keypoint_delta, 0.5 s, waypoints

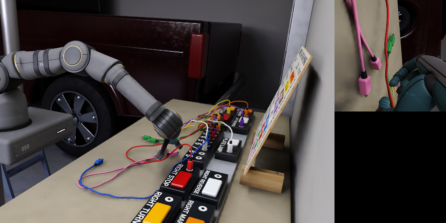R 51 392 915, 55 69 47, -58 -9 81, 11, tips 14 22 91, 14 56 91, 5 36 63. Base. Camera 432, 2 29 96, 100 -6 0

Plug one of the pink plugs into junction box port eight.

R489525502509502478511502490t500500500i501499500m500500500 B500500500
